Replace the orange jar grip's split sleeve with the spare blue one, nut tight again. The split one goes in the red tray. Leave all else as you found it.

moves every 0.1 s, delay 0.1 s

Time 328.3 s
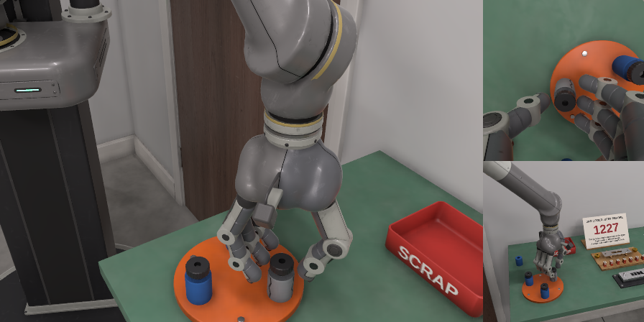C534 R513610360500600500408500538036t500469676i530528678m500529678r470528678e460480418

hold
R501500499500499500500t500507500i500495500m500493500r500494500
R501500499500498500500t500510500m500489500r500490500
R501500500500498500500t500505500i500494500m500495500r500496500
R501500500500497500500t500505500i500494500m500501499r500496500
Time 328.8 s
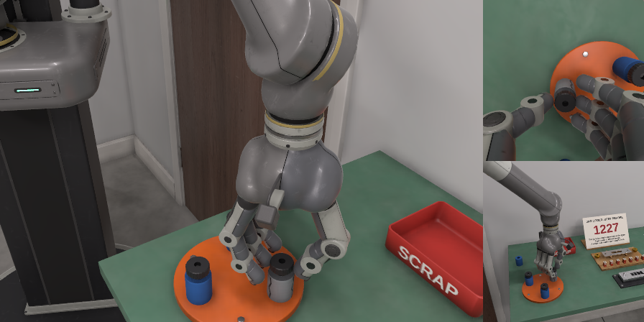C534 R513610360500600500407500536026t500476676i530524678m500525679r470521678e460480418

R501500499500495500500t500501500i500495500r500497500
R501500499500492500500t500505498i500499499m500494498r500498499
R500500500500484500500t500509497i500498498m500489498r500497499
R500500500500475500500t500513495i500496498m500487497r500496498
R500500500500462500500
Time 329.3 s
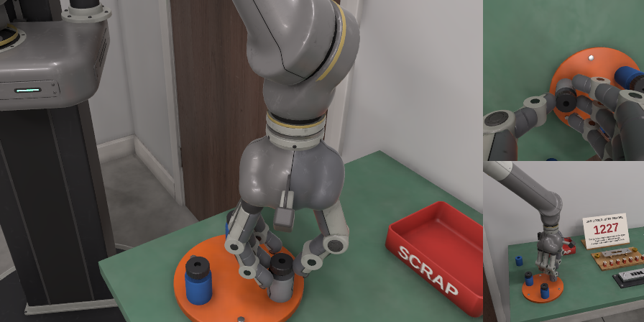C534 R514610360500600500401500516025t500478676i530519677m500527678r470518677e460480417

R499499501500451500500m500487497r500497499
R499499500500448500500
R499500500500447500500m500486497
R498500499500446500500i500499500r500499500
R498500499501447500500
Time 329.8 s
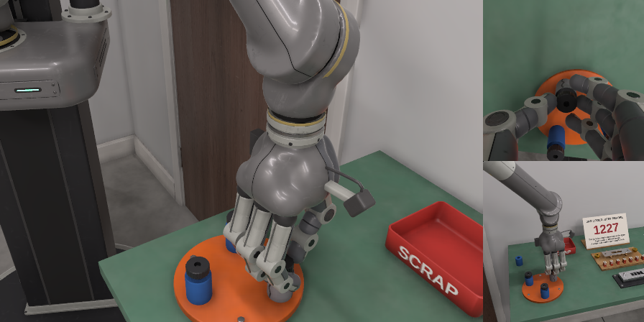C534 R513610361499600499430499429024t500479675i530516676m500527679r470514676e454478409

R499500499501447500500
R499500498500447499500
R499500498500447499500
R499500498501447500500
R500500498501446500500
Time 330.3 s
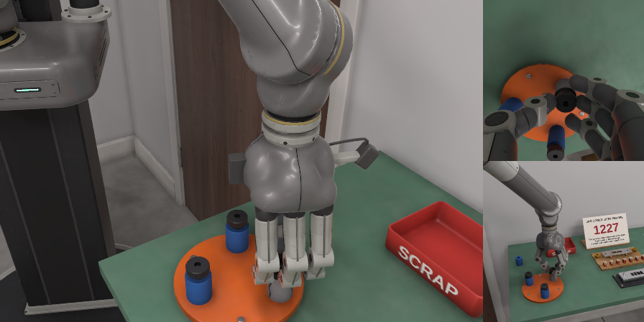C534 R513610361500600500526500403024t500479675i530515676m500526679r470514676e448477401

R500500498500446500500
R500500498500447500500
R501500498500447500500
R501500498500446500500
R501500498500447500500
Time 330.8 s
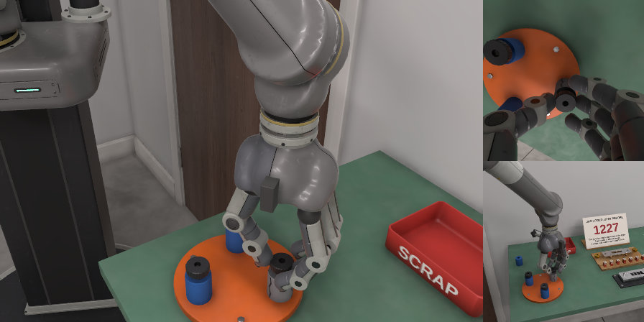C534 R512610361500600500596500474024t500478675i530515676m500525679r470514676e442478393

R501500498500447501500
R502500498500447501500
R502501499501448500500
R502500499501449500500
R502500500500449500500
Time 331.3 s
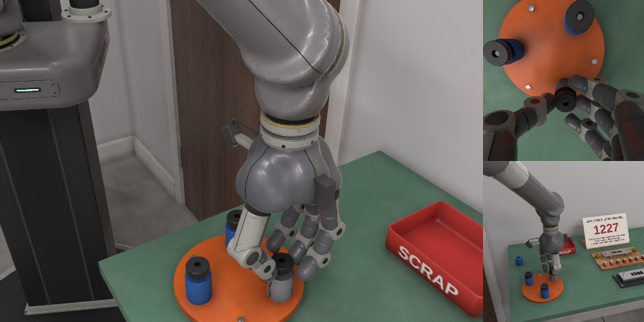C534 R512610360500600500572500569024t500478675i530515676m500526679r470514676e437481384

R502501500500449500500
R501501500500449500500
R501501501500449500500
R501501501500449500500
R501501501500450500500e489515480
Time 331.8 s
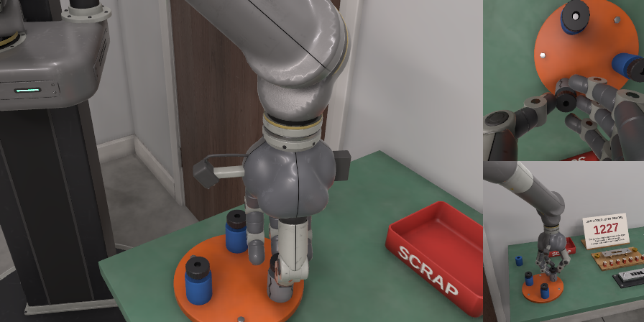C534 R513610360500600501481499598024t500479675i530515676m500526679r470514676e433485378

R500501501499463500500e488517479
R500501501499484500500
hold
hold
Rt500511496i500499500
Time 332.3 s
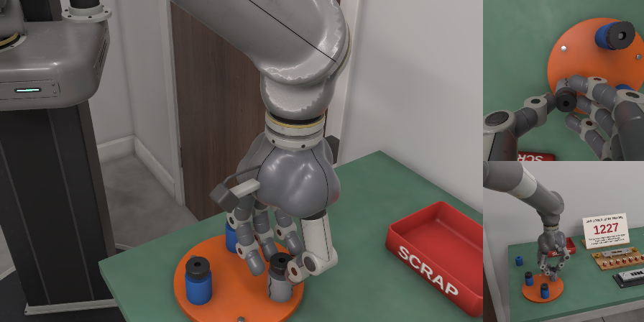C534 R513610360500600500441500581024t500479675i530515676m500526679r470514676e429490371

R499501501500502500500t500505498m500494498
R498501502500503500500t500499500i500501500m500500501
R498501502500507500500t500498500i500502500m500502500r500502500
R499501501500513500500t500498500i500504500m500503500r500503500
R499500501500524500500t500497499i500505500m500504499r500505500
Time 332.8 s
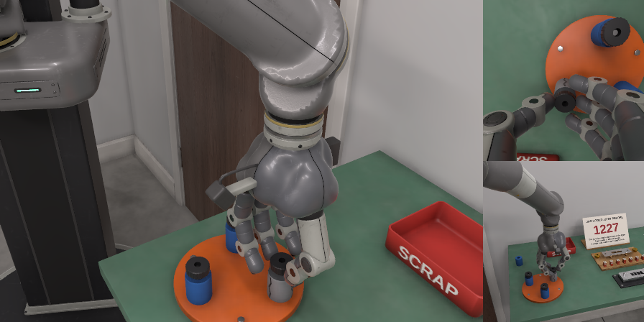C534 R513610360500600500449500586028t500476676i530516676m500527679r470514676e429490371

R499500501500535500500t500494500i500509501m500505500r500510501
R500500501500543500500t500494500i500509502m500501500r500510502e513485520
R500499499500549500500t500494500m500499499r500508501e517483526
R501498500500551500500t500498500i500504501m500498499r500505501
R499499499500551500500r500503501
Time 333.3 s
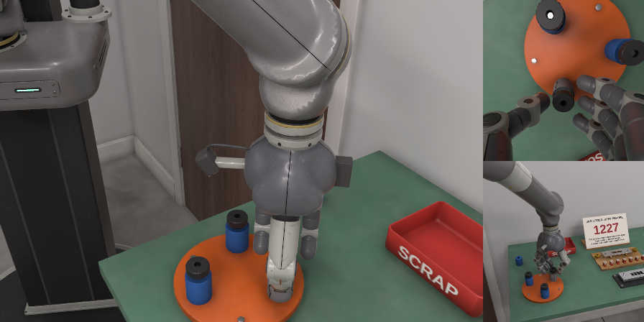C534 R513610361500600500524500597038t500469676i530526678m500530678r470526677e434484379

R499500499500552500500m500499500
R500499501500551500500i500501500
R500499500500551500500
R500500499499552500500
R500500500500554500500
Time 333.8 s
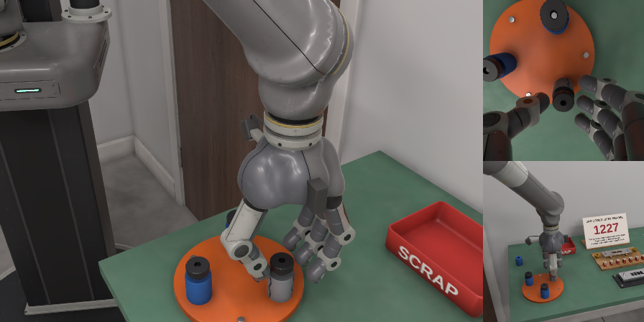C534 R513610360500600500595500532037t500469676i530528678m500529678r470528678e439481386

R500500501500554500500
R500499500500554500500
R500499500500553500500
R500500500500554500500
R500500500500554500500
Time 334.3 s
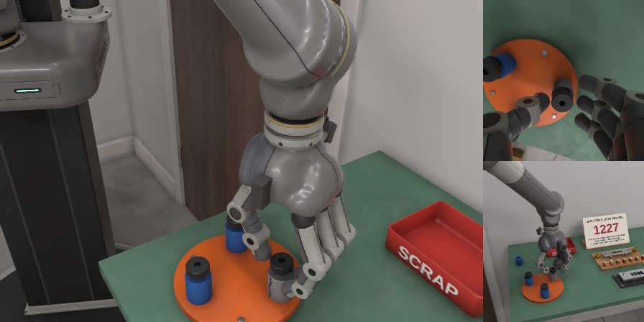C534 R513610360500600500574501433037t500469676i530528678m500529678r470528678e444479394

R500500500499553500500
R499500500499554500500
R500499501500556500500
R500499500500556500500
R500500500500556500500
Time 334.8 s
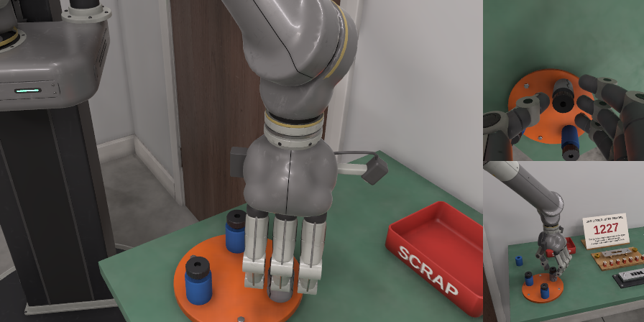C534 R513610360500600501476500403037t500469676i530528678m500529678r470528678e450478403

R500500500500556500500
R500500500499556500500
R500500500499556500500
R500500501500556500500
R499500500500556500500
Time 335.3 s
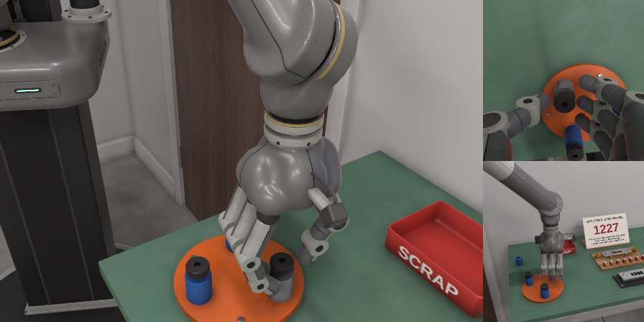C534 R513610360500600500403500477037t500469676i530528678m500529678r470528678e456478412

R499500500500553500500
R500500500500532500500
hold
R500500500
R500500501500500500500
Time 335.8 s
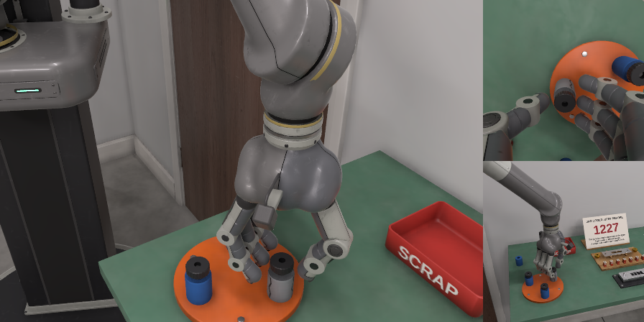C534 R513610360500600500407500538037t500469676i530528678m500529678r470528678e461480419

hold
hold
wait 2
R500500499500499500500t500508500i500492500m500491500r500492500
R500500498t500501500i500499500m500499500r500499500
R500500499500498500500t500505499i500497499m500497499r500497499
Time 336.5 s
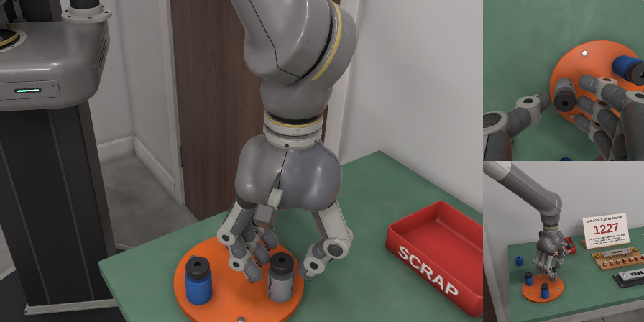C534 R513610360500600500407500537033t500470676i530527678m500527678r470527678e461480419

R501499500499497500500t500508497i500497498m500495498r500497498
R500499500500495500500t500511496i500495498m500493498r500495498
R500500500500492500500i500496499r500496499
R500500499500484500500t500508498i500496500m500491498r500496500
R500499500500475500500
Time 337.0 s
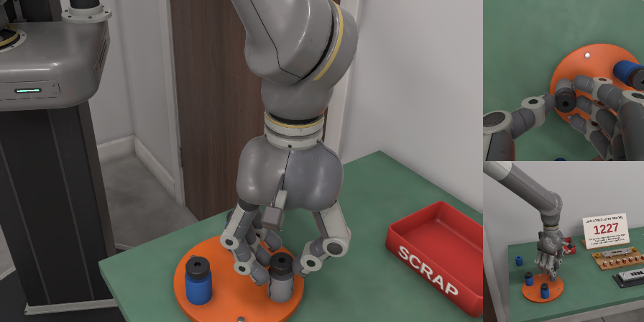C534 R513610360500600500404500529026t500477674i530521676m500526678r470521676e460480418

R499499500500462500500t500508498i500497500m500490497r500497500
R499500500500452500500t500508498i500497500m500489497r500497500
R499500500500447500500t500509497
R498499500500447500500m500488497
R498500500500447500500i500498499
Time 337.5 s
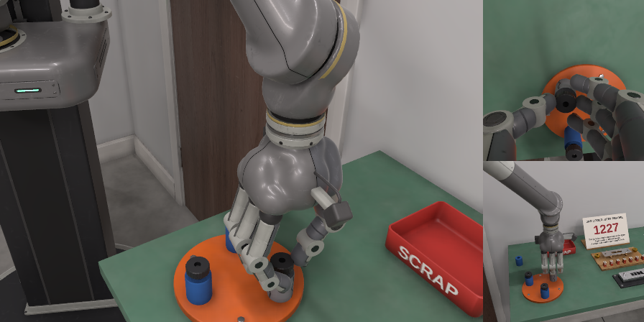C534 R513610361500600500411500454025t500478674i530516676m500526678r470517676e456478411

R498500499500446500500t500510497r500499499
R498500499500447500500i500499500
R498500498500447500500r500499500
R498500498500446500500
R498500498501446500500
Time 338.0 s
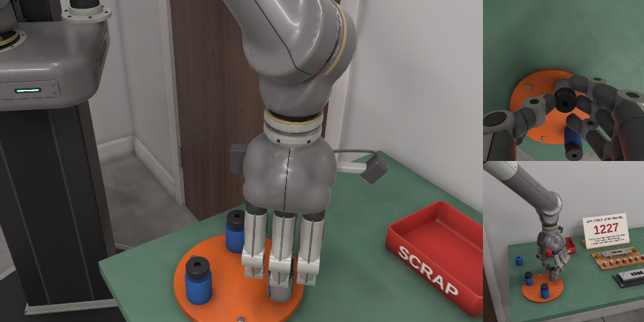C534 R513610361500600500495500400025t500478674i530515676m500525678r470515676e450477403

R499500498501447500500
R499500498500447500500
R499500497500447500500
R500500497500447500500
R500500497500447500500
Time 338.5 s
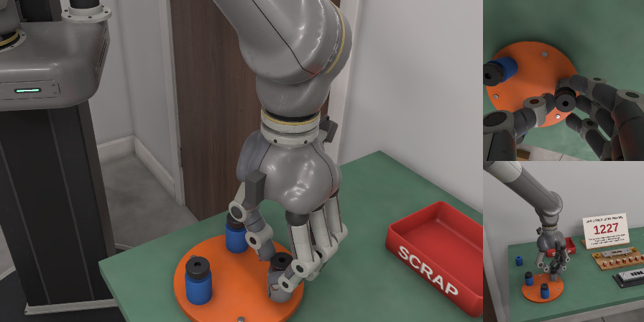C534 R512610361500600500584500445025t500478674i530515676m500526679r470515676e444478395

R500501498500446500500
R500501498500447500500
R501500498500447500500
R501500498500447500500t500510497i500499500m500487497r500499500
R501501498500449500500
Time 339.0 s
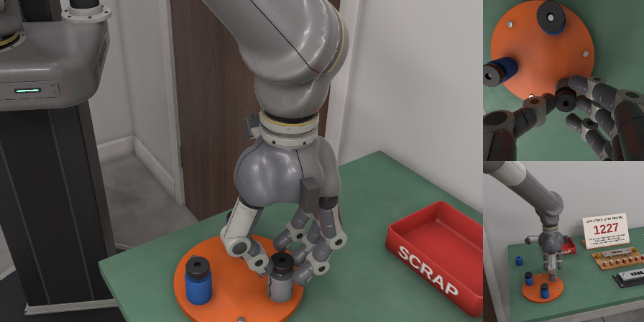C534 R512609360500600500590500544024t500478674i530515676m500526679r470515676e438480387

R501501499500450501500
R501501500500449501500t500510497i500499500m500485496
R501501500500449500500
R501501500500449500500
R501501501500449500500
